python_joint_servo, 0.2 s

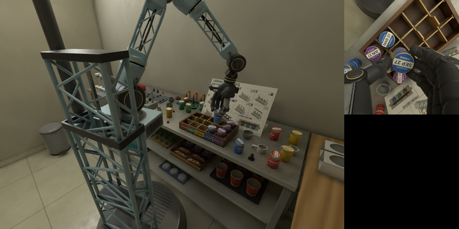R joints 20 25 -34 120 24 51 -102, 405 -361 961, -3 18 -98, 86 51 7, 41, tips 0 -31 176, 30 25 177, 0 33 179, -30 26 177. Torso joints 478. Base. Camera -435 -510 1367, 78 43 -46, 47 -88 -3
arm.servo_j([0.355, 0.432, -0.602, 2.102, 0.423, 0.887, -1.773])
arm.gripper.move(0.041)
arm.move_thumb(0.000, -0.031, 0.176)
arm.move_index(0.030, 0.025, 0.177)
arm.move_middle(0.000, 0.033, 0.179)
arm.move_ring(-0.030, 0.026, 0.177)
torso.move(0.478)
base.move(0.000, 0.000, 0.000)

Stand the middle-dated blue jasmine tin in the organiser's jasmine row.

arm.servo_j([0.399, 0.476, -0.559, 2.124, 0.481, 0.819, -1.832])
arm.gripper.move(0.026)
arm.move_thumb(0.000, -0.025, 0.174)
arm.move_index(0.030, 0.024, 0.176)
arm.move_middle(0.000, 0.024, 0.177)
